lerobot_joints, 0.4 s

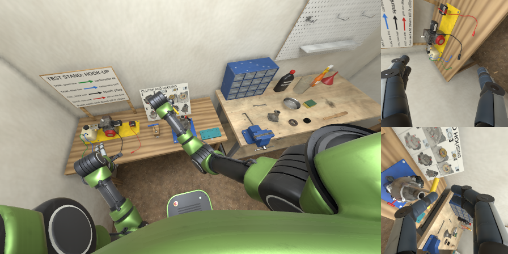R joints -30 28 88 -11 -107 50, 670 -2 1196, 74 -32 -59, 55 -24 80, 25, tips 0 -22 145, 12 21 146, -12 21 146. L joints 26 -15 134 0 -109 0, 425 386 1147, 69 33 -65, -58 -28 -76, 126, tips 0 75 145, 12 -74 147, -12 -74 147. Torso joints 842. Base. Head -12 58. Camera 101 -12 1834, 52 -11 -85, -21 -98 0
{"right_j1.pos": -30.4, "right_j2.pos": 28.2, "right_j3.pos": 87.6, "right_j4.pos": -11.3, "right_j5.pos": -107.2, "right_j6.pos": 49.6, "right_grip.pos": 20, "right_thumb_x.pos": 0.0, "right_thumb_y.pos": -21.7, "right_thumb_z.pos": 145.1, "right_index_x.pos": 11.5, "right_index_y.pos": 20.8, "right_index_z.pos": 146.4, "right_middle_x.pos": -11.5, "right_middle_y.pos": 21.0, "right_middle_z.pos": 146.4, "left_j1.pos": 25.6, "left_j2.pos": -15.3, "left_j3.pos": 134.5, "left_j4.pos": 0.1, "left_j5.pos": -109.3, "left_j6.pos": 0.0, "left_grip.pos": 100, "left_thumb_x.pos": 0.0, "left_thumb_y.pos": 75.2, "left_thumb_z.pos": 145.4, "left_index_x.pos": 11.5, "left_index_y.pos": -74.1, "left_index_z.pos": 146.5, "left_middle_x.pos": -11.5, "left_middle_y.pos": -74.1, "left_middle_z.pos": 146.5, "t1.pos": 842.3, "forward.pos": 0.0, "left.pos": 0.0, "turn_left.pos": 0.0, "pan.pos": -11.9, "tilt.pos": 58.1}

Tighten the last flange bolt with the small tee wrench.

{"right_j1.pos": -15.0, "right_j2.pos": 19.6, "right_j3.pos": 100.9, "right_j4.pos": 4.4, "right_j5.pos": -107.1, "right_j6.pos": -15.6, "right_grip.pos": 20, "right_thumb_x.pos": 0.0, "right_thumb_y.pos": -21.8, "right_thumb_z.pos": 145.0, "right_index_x.pos": 11.5, "right_index_y.pos": 20.9, "right_index_z.pos": 146.3, "right_middle_x.pos": -11.5, "right_middle_y.pos": 20.4, "right_middle_z.pos": 146.3, "left_j1.pos": 25.6, "left_j2.pos": -15.1, "left_j3.pos": 134.2, "left_j4.pos": 0.1, "left_j5.pos": -109.3, "left_j6.pos": 0.1, "left_grip.pos": 100, "left_thumb_x.pos": 0.0, "left_thumb_y.pos": 75.2, "left_thumb_z.pos": 145.4, "left_index_x.pos": 11.5, "left_index_y.pos": -74.1, "left_index_z.pos": 146.5, "left_middle_x.pos": -11.5, "left_middle_y.pos": -74.1, "left_middle_z.pos": 146.5, "t1.pos": 842.4, "forward.pos": -0.1, "left.pos": 0.2, "turn_left.pos": 0.0, "pan.pos": -11.9, "tilt.pos": 58.1}
